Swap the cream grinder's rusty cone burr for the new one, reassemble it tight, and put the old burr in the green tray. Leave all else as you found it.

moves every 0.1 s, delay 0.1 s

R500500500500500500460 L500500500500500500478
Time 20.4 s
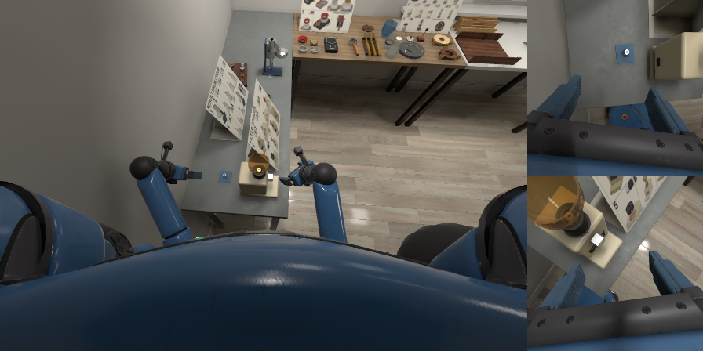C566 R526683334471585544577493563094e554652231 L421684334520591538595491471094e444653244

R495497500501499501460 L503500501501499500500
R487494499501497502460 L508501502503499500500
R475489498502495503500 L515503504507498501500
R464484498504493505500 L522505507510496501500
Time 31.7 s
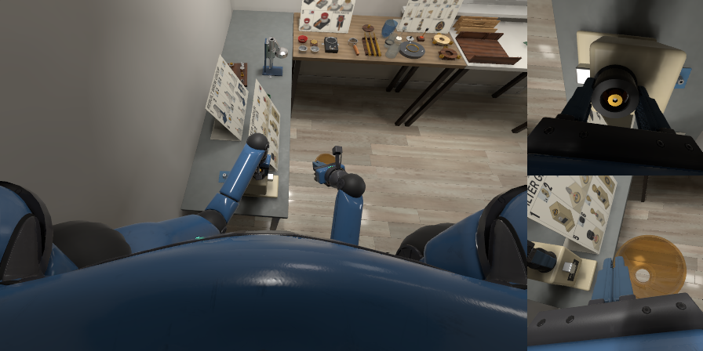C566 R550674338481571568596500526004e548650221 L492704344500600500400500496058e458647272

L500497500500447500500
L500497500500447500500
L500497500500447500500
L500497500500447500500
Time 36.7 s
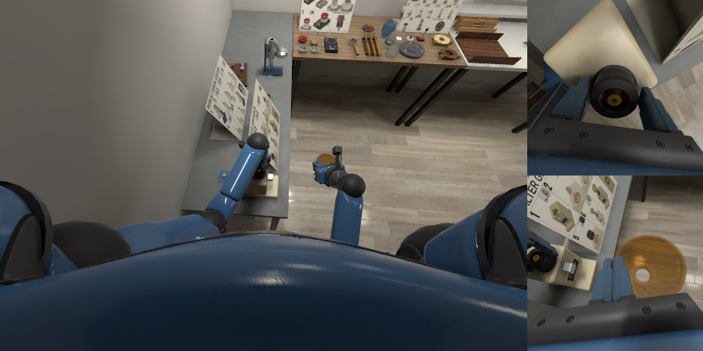C566 R550674338481571568596500526004e548650221 L492704344500600500577500563071e458647272

hold
hold
L500500500500496500500
L500499500501477500500
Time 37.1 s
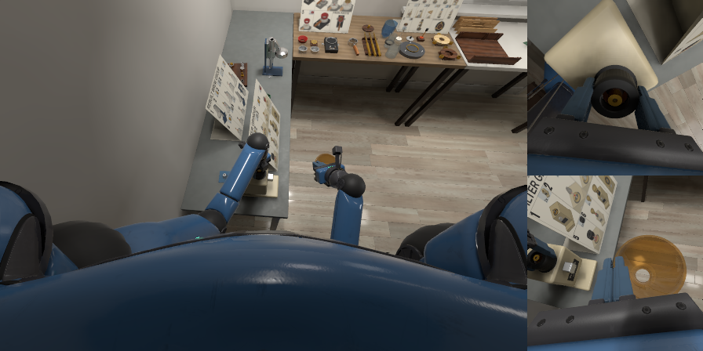C566 R550674338481571568596500526004e548650221 L492704344500600500576500565059e458647272

L500499500501457500500
L500498500500449500500
L500498500501448500500
L500497500501447500500
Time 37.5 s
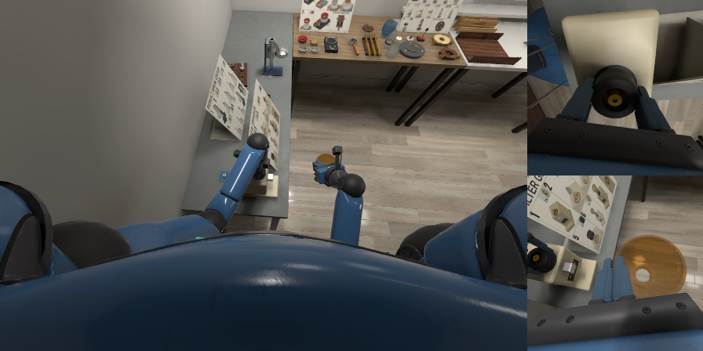C566 R550674338481571568596500526004e548650221 L492703344500600500524500597058e458647272

L501497500501447500500
L501497500501447500500
L500497501501447500500
L500497501501447500500
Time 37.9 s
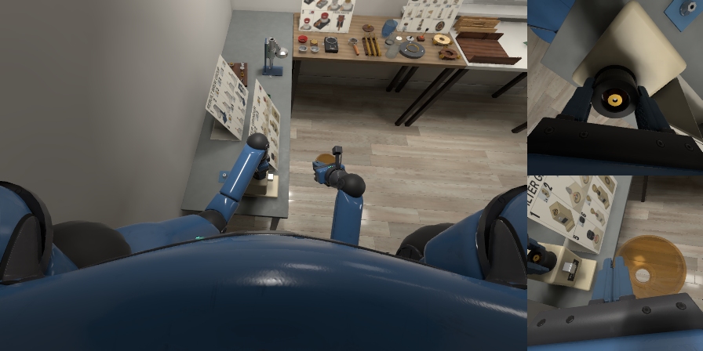C566 R550674338481571568596500526004e548650221 L493703343500600500437500578058e458647272

L500497501501447500500
L500497501501447500500
L500497501501446500500
L500497501501447500500
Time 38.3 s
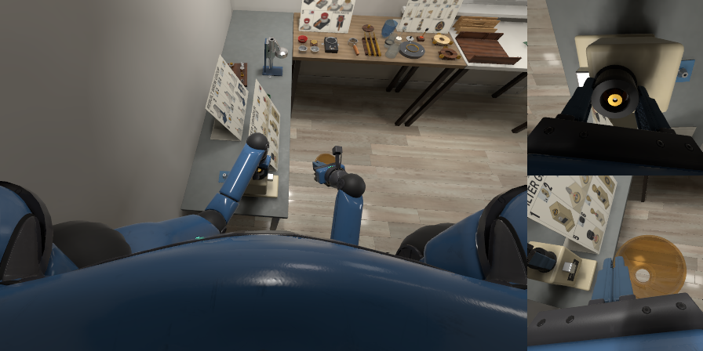C566 R550674338481571568596500526004e548650221 L492703344500600500402500518058e458647272

L500497501500447500500
L500497501500447500500
L500497501500447500500
L500497501500446500500
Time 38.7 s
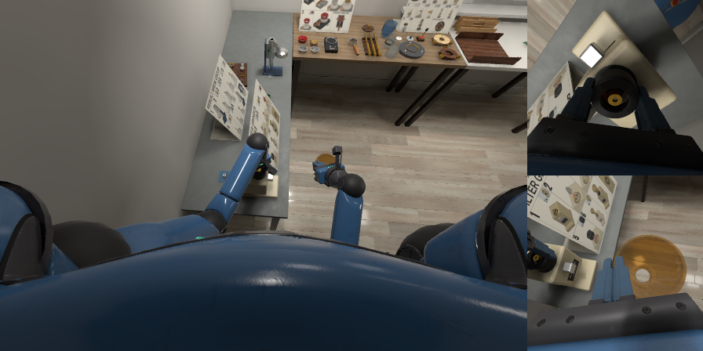C566 R550674338481571568596500526004e548650221 L492703344500600500426500433058e458647272

L500497501500447500500
L500497501500447500500
L500497500500447500500
L500497500500447500500
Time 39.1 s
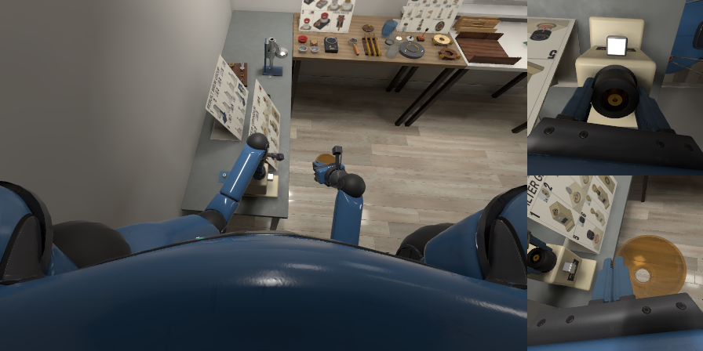C566 R550674338481571568596500526004e548650221 L493703344500600500489500401058e458647272

L500497500500447500500
L500497500500447500500
L500497500500450500500
L500497500500469500500
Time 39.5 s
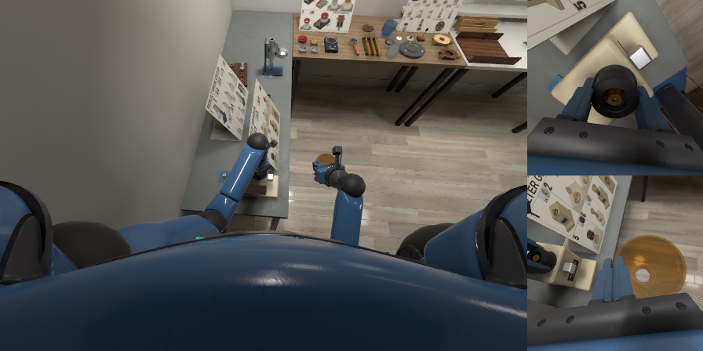C566 R550674338481571568596500526004e548650221 L493703344500600500571500429058e458647272

hold
hold
L500497500500500500500
L500497500500500500513
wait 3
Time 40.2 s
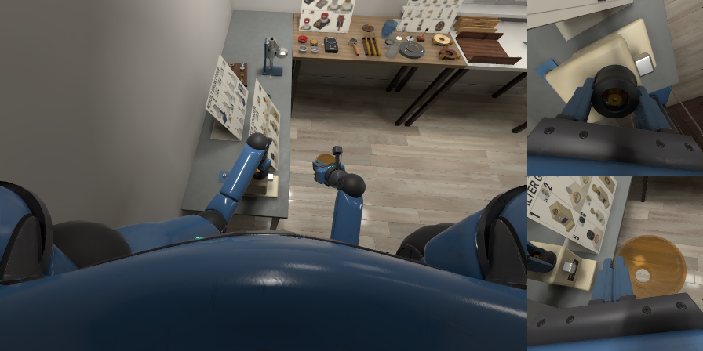C566 R550674338481571568596500526004e548650221 L493703344500600500577500436058e458647272

hold
hold
L499501499500504500500
L499501499500523500500
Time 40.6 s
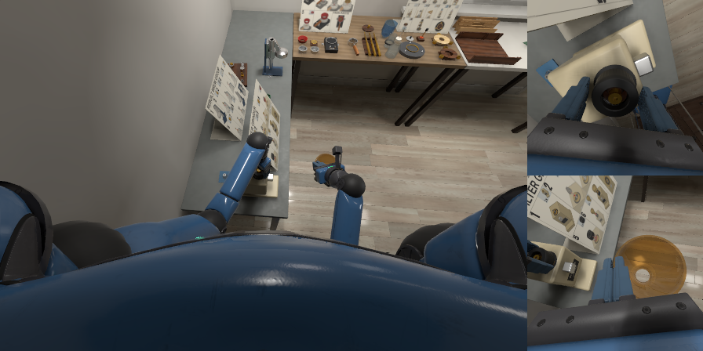C566 R550674338481571568596500526004e548650221 L493702344500600500576500435071e458647272

L500501499500542500500
L500500500500551500500
L500500500500553500500
L500500500500553500500
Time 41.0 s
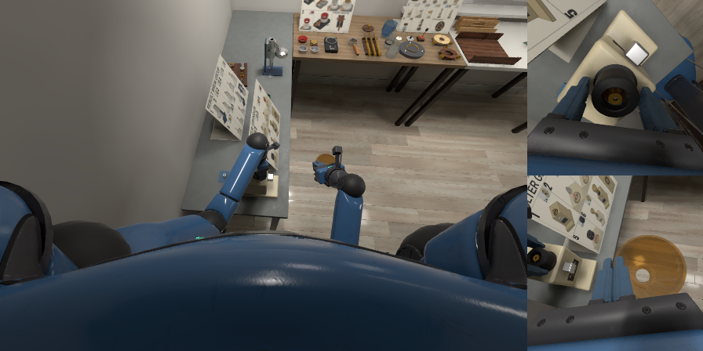C566 R550674338481571568596500526004e548650221 L492703344500600500532500405071e458647272

L500500500500553501500
L500500500500553501500
L500500499500553500500
L500500499500553500500
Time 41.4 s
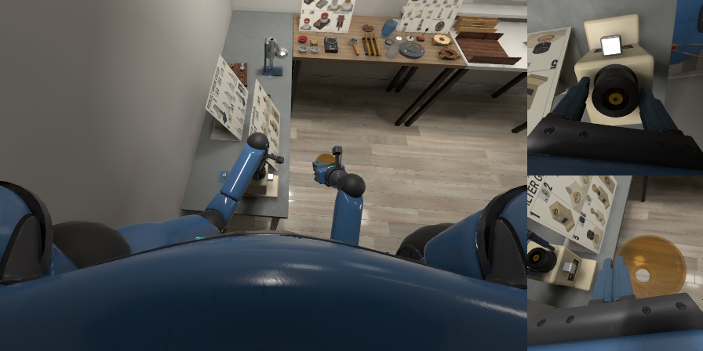C566 R550674338481571568596500526004e548650221 L492703344500600500453500412071e458647272

L500500500500553500500
L500499500500553500500
L500499500500553500500
L500500500500553500500
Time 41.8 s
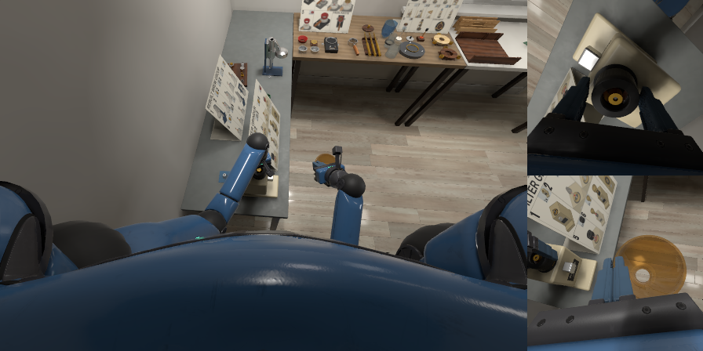C566 R550674338481571568596500526004e548650221 L493703344500600500404500473071e458648272

L500500500500553501500
L500500500500553501500
L500500500500553500500
L500500500500553500500
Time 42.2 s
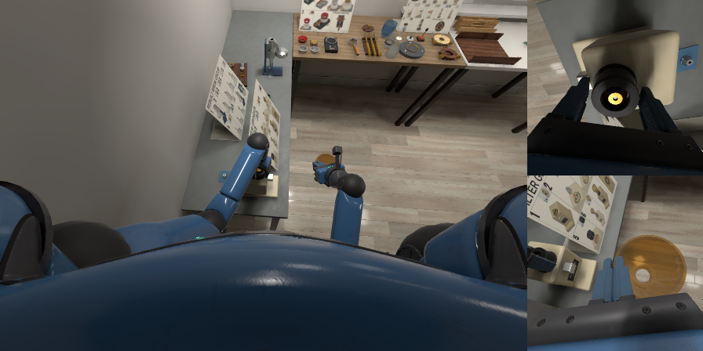C566 R550674338481571568596500526004e548650221 L493703344500600500415500552071e458647272

L499500500500553500500
L500500500500553500500
L500500499500553500500
L500500499500553500500
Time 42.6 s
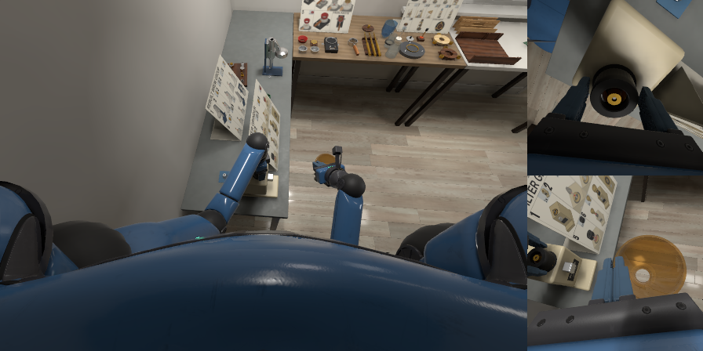C566 R550674338481571568596500526004e548650221 L492703344500600500480500598071e458647272

L500500500500553500500
L500500500500553500500
L500500500501549500500
L500500500501531500500
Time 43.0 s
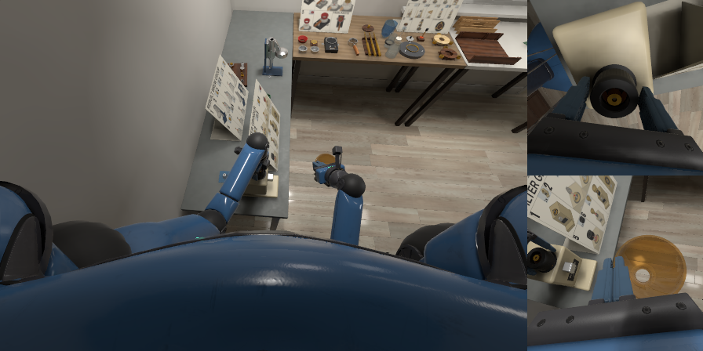C566 R550674338481571568596500526004e548650221 L493703344500600500557500582071e458647272

hold
hold
L500499500500500500476
hold
hold
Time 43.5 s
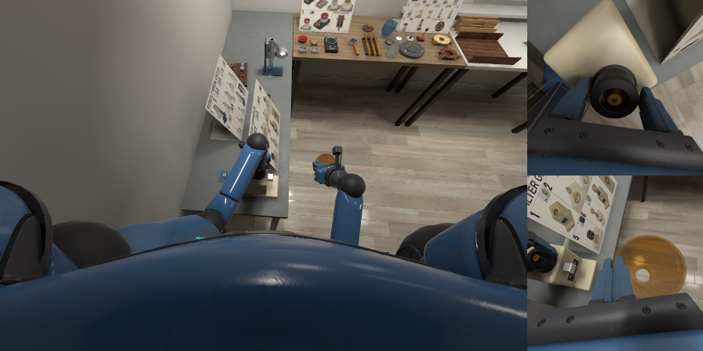C566 R550674338481571568596500526004e548650221 L493703344500600500578500563071e458648272

hold
hold
hold
L500500500500496500500
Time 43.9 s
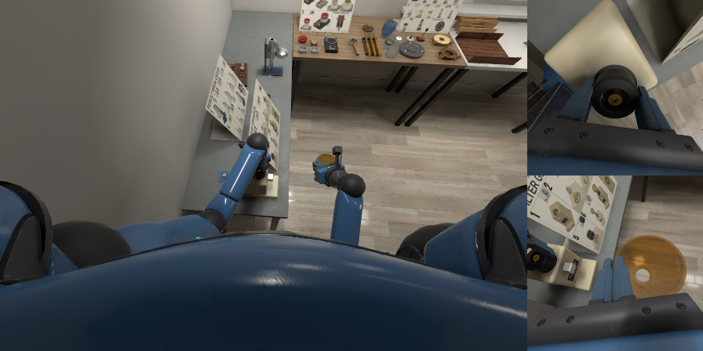C566 R550674338481571568596500526004e548650221 L492703344500600500577500563059e458647272

L500499500500477500500
L500499500500457500500
L500498500500449500500
L500497500500447500500
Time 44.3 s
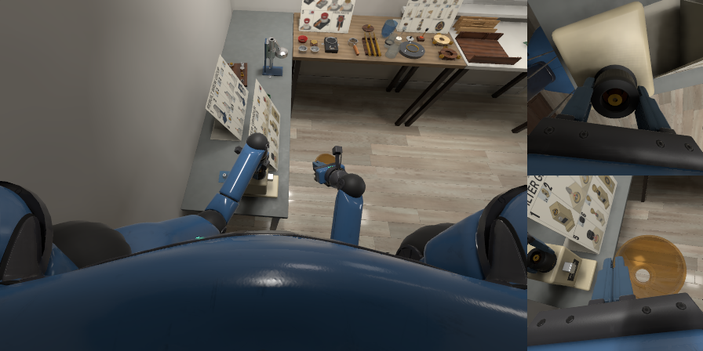C566 R550674338481571568596500526004e548650221 L492703344500600500543500590059e458648272

L500497500500447500500
L501497500500447500500
L501497500500447500500
L501497500500447500500
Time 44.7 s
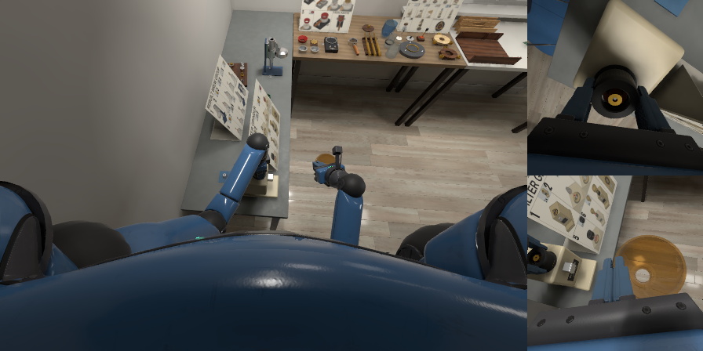C566 R550674338481571568596500526004e548650221 L492703344500600500464500593059e458648272

L500497501500447500500
L500497501500447500500
L500497501500446500500
L500497501500446500500
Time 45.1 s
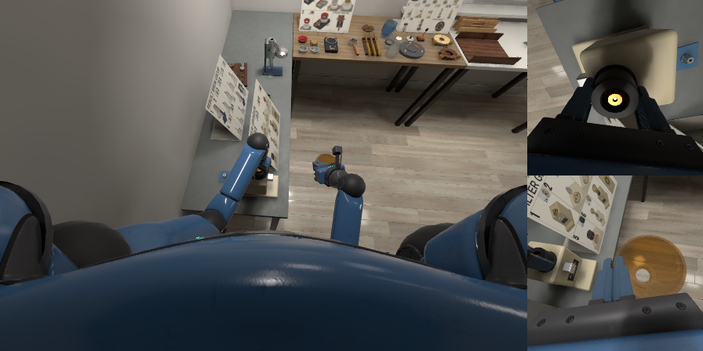C566 R550674338481571568596500526004e548650221 L492703344500600500407500537059e458647272

L500497501500447500500
L500497501501447500500
L500497501501447500500
L500497501500447500500
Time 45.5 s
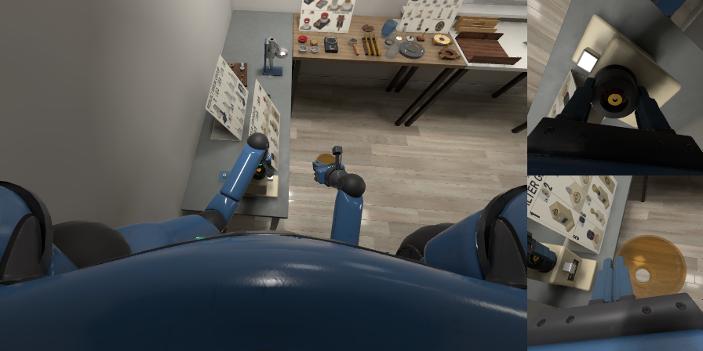C566 R550674338481571568596500526004e548650221 L492703344500600500414499449059e458647272

L500497501501447500500
L500497501501447500500
L500497501501447500500
L500497501501447500500
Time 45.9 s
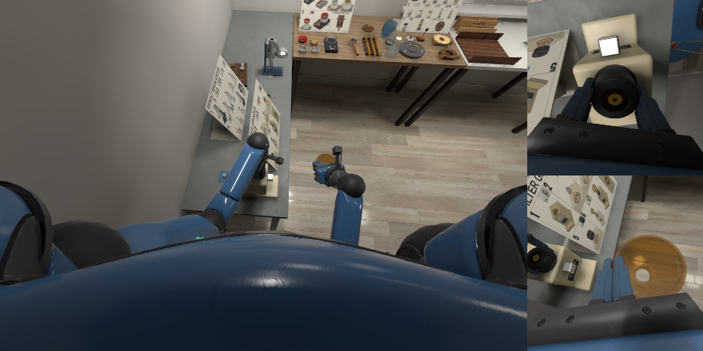C566 R550674338481571568596500526004e548650221 L493703344500600499468499405059e458647272

L500497500501447500500
L500497500501446500500
L500497500500446500500
L500497500500451500500
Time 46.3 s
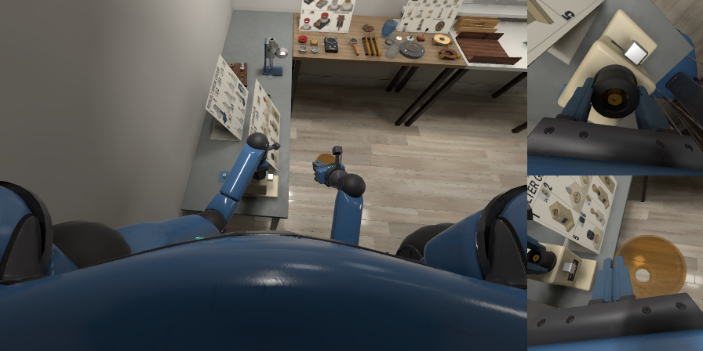C566 R550674338481571568596500526004e548650221 L493703343500600499548499412059e458647272

L500497500501470500500
L500497500500490500500
hold
hold
